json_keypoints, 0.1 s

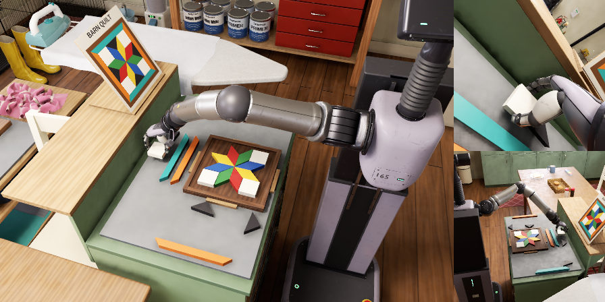R 40 -713 909, 0 0 -100, -8 -100 0, 50, tips 13 7 104, 20 70 105, 6 70 105, -8 34 51. Base. Camera 870 -234 1846, -67 -19 -71, -27 96 0
{"arm": {"points": [39.7, -712.5, 1028.9, 42.4, -677.8, 908.8, 36.8, -747.8, 909.0], "thumb": [12.5, 7.1, 104.4], "index": [20.4, 69.8, 105.2], "middle": [5.6, 70.2, 104.9], "ring": [-8.4, 33.7, 50.6]}, "base": [0.0, 0.0, 0.000]}

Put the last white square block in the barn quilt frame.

{"arm": {"points": [21.1, -674.9, 1044.4, 23.7, -642.1, 925.7, 19.7, -697.4, 923.4], "thumb": [13.5, 24.2, 102.4], "index": [19.7, 60.6, 104.3], "middle": [5.2, 61.8, 103.2], "ring": [-8.4, 33.6, 49.5]}, "base": [0.1, 0.1, 0.000]}
